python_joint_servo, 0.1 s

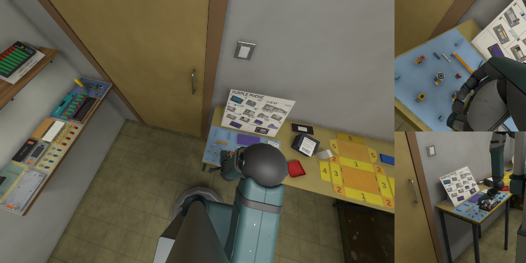R joints -89 59 123 -40 -1, 53 446 39, 1 0 -100, 0 100 0, 0, tips 17 34 106, 19 55 108, 6 44 67. Torso joints 802. Base. Head 100 66. Camera -71 232 908, -7 40 -91, 98 18 0
arm.servo_j([-1.555, 1.038, 2.151, -0.696, -0.019])
arm.gripper.move(0.000)
arm.move_thumb(0.017, 0.034, 0.106)
arm.move_index(0.019, 0.055, 0.108)
arm.move_middle(0.006, 0.044, 0.067)
torso.move(0.802)
base.move(0.000, 0.000, 0.000)
head.move(1.752, 1.151)

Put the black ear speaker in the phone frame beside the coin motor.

arm.servo_j([-1.558, 1.038, 2.151, -0.696, -0.018])
arm.gripper.move(0.001)
arm.move_thumb(0.018, 0.037, 0.105)
arm.move_index(0.019, 0.053, 0.107)
base.move(-0.003, 0.000, 0.000)
head.move(1.749, 1.150)
